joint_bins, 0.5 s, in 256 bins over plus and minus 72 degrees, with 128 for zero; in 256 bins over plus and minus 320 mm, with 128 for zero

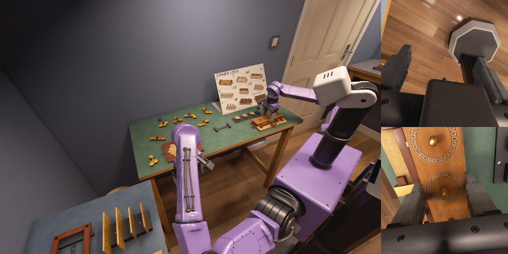R joints 148 79 42 111 62 118 -82, 434 -396 40, 0 0 -100, 94 -33 0, 58. L joints 166 78 52 115 10 -160 110, 350 360 192, 0 0 -100, 0 -100 0, 94. Torso joints 603. Base. Camera 32 585 748, 62 -48 -63, -65 -75 -7

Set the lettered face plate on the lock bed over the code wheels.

128 128 128 128 128 128 128 197 128 128 128 128 128 128 128 255 128 128 128 128
